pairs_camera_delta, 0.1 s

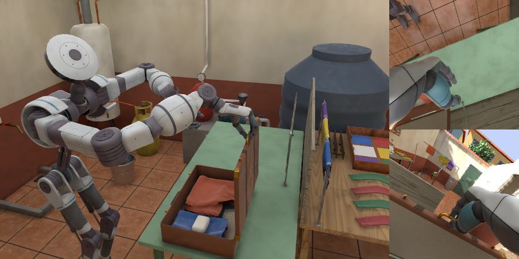R 234 19 1383, 37 88 30, 87 -23 -43, 4, tips 21 44 153, 29 68 155, 5 69 154. L 28 -58 1918, 96 29 3, 28 -85 -45, 36, tips 21 -30 153, 29 -86 154, 6 -86 155. Base. Camera 1114, -2 -90 -44

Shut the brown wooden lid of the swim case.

R: position x=-30 y=-2 z=+10 rotation rx=-0.7 ry=+0.1 rz=-1.4 grip=-4 thumb thumb_x=+1 thumb_y=+14 thumb_z=-4 index index_x=+0 index_y=-9 index_z=-3 middle middle_x=+0 middle_y=-5 middle_z=-2 | L: position x=-1 y=+0 z=+0 rotation rx=+0.1 ry=-0.1 rz=+0.0 grip=+1 thumb thumb_x=+0 thumb_y=+0 thumb_z=+0 index index_x=+0 index_y=+0 index_z=+0 middle middle_x=+0 middle_y=+0 middle_z=+0 | base forward=+0 left=+0 turn_left=+0.0
